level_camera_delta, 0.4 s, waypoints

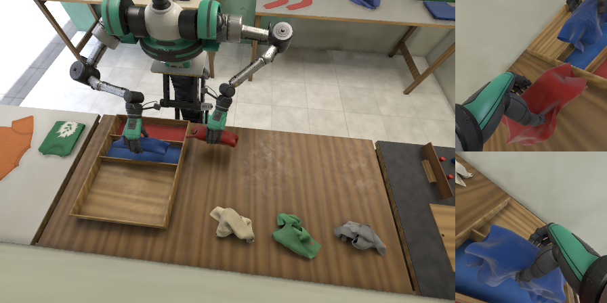R -390 816 470, 0 98 -20, -11 -20 -97, 68, tips 17 -10 123, 22 73 126, 4 73 126, -13 73 123, -28 66 109. L -64 815 533, -4 99 -10, 41 11 91, 70, tips 18 -2 125, 21 -92 128, 4 -84 127, -13 -83 121, -28 -84 109. Base. Camera 962, 1 88 48, 100 -1 0

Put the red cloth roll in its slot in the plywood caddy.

R501500500500500500485t499529503i499486497m500492498r501494499l500500500 L501500500500500500485t498480500i500500500m501516496r500500500l500500500 B500461500
